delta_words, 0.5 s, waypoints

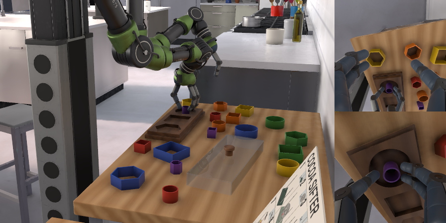R 73 468 1596, 4 100 -4, 83 -6 -56, 37, tips 0 -28 145, 12 26 146, -12 26 146. L 168 366 1768, 0 100 0, 84 0 -54, 74, tips 0 46 146, 12 -45 147, -12 -45 147. Base. Camera 1336, 0 29 96, 100 0 0

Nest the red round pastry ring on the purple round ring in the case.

R up 40 near 50 tipaway 1 cw 8 tipleft 1 open 15t500492501i500508500m500507500 L right 0 tipaway 0 close 1t500500500i500500500m500500500 B500500500
